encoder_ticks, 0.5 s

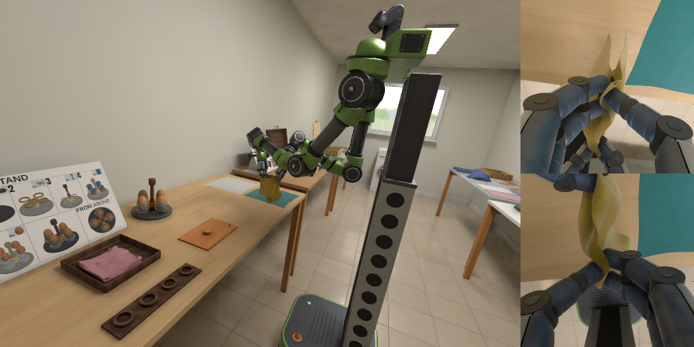R joints -14 -7 127 35 -94 113, 436 -78 1015, 22 0 -97, -5 -100 -1, 0, tips 0 -11 146, 12 3 147, -12 2 147. L joints -25 27 82 41 -97 131, 524 -79 1010, -22 0 -97, 3 -100 -1, 0, tips 0 5 145, 12 -6 147, -12 -4 148. Torso joints 728. Base. Camera 26 1184 1381, 37 -89 -26, -91 -41 11
1893,1971,3491,2449,982,3331,0,0,-11,146,12,3,147,-12,2,147,1763,2356,2980,2510,947,3537,0,0,5,145,12,-6,147,-12,-4,148,728,0,0,2048

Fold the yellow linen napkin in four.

1907,2046,3402,2454,986,3309,0,0,1,140,12,-8,142,-12,-8,143,1790,2431,2845,2510,980,3483,0,0,-6,140,12,4,143,-12,7,142,728,0,0,2048
